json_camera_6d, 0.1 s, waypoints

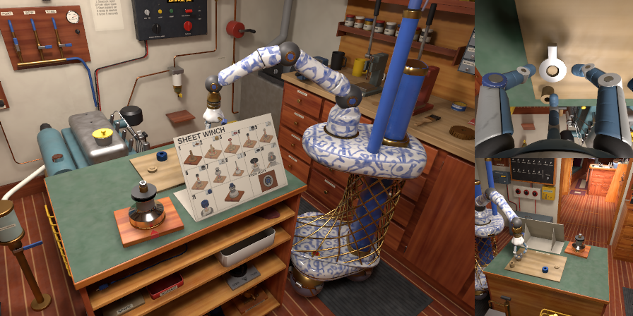R -109 -95 1490, -4 85 53, -100 0 -7, 65, tips 0 -41 146, 35 20 147, -35 20 147. Base. Camera 793, 3 -85 -53
{"arm": {"position": [-0.109, -0.095, 1.490], "rotation": [0.058, 0.534, -0.844, -0.997, -0.005, -0.072], "gripper": 0.065, "thumb": [0.000, -0.041, 0.146], "index": [0.035, 0.020, 0.147], "middle": [-0.035, 0.020, 0.147]}, "base": [0.000, 0.000, 0.000]}

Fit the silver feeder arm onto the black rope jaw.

{"arm": {"position": [-0.109, -0.090, 1.492], "rotation": [0.059, 0.533, -0.844, -0.997, -0.007, -0.074], "gripper": 0.064, "thumb": [0.000, -0.040, 0.147], "index": [0.034, 0.019, 0.147], "middle": [-0.035, 0.020, 0.147]}, "base": [0.000, 0.000, 0.000]}
